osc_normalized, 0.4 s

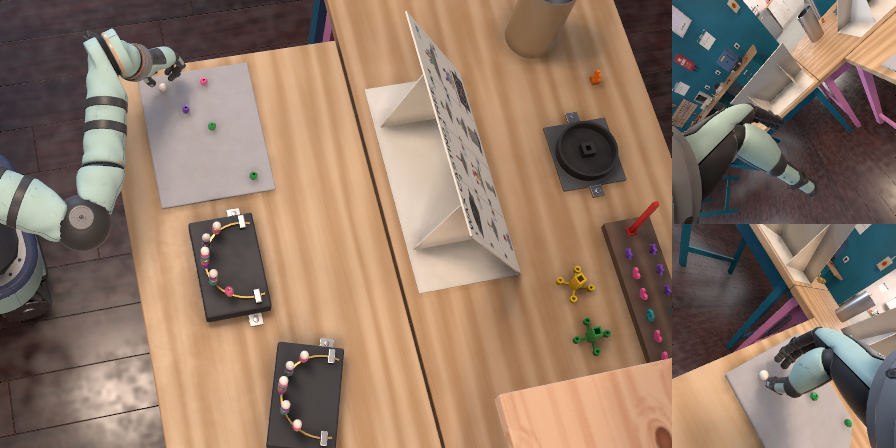R 554 -130 46, 0 0 -100, 98 22 0, 22, tips 13 22 104, 20 57 106, 6 56 105. L 513 227 314, 0 0 -100, -100 0 0, 81, tips 13 10 103, 18 -89 104, 3 -90 105. Base. Camera 341 -1144 1874, 21 32 -92, 93 -34 9

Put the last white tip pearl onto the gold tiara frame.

[0.004, 0.016, -0.020, 0.000, 0.000, 0.000, 0.46, 0.000, 0.000, 0.000, 0.000, 0.000, 0.000, 0.000, 0.000, 0.000, 0.000, 0.000, 0.000, 0.000, 0.000, 0.000, -1.00, 0.000, 0.000, 0.000, 0.000, 0.000, 0.000, 0.000, 0.000, 0.000, 0.000, 0.000, 0.000]
